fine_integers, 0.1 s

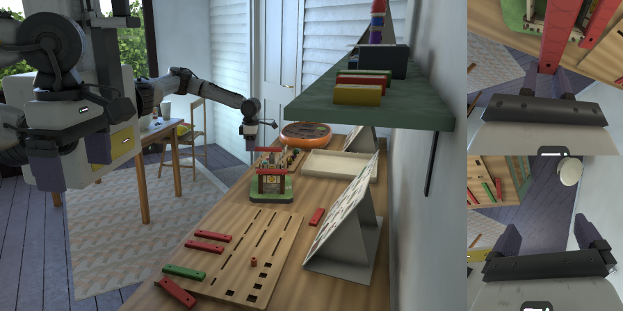R 312 -413 501, 0 0 -100, 0 -100 0, 94. L 328 618 198, 0 -1 -100, 14 -99 1, 27. Base. Camera 664 -821 690, -26 91 -34, 96 27 -2
31180,-41342,50095,31411,-9,1,9400,32755,61757,19799,31262,2276,-85,2729,0,0,0

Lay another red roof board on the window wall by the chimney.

31187,-41340,50098,31411,-9,0,9400,33668,65446,18899,31309,2692,-31,4,-6,-6,-2
